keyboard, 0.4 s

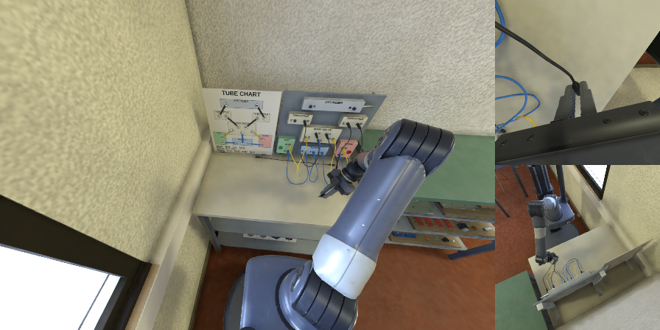R 361 671 408, -45 89 -12, 26 0 -97, 11. Camera 1486, 0 75 66, 100 0 0

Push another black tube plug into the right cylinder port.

> d27 r95 s8 e27 l9 x11
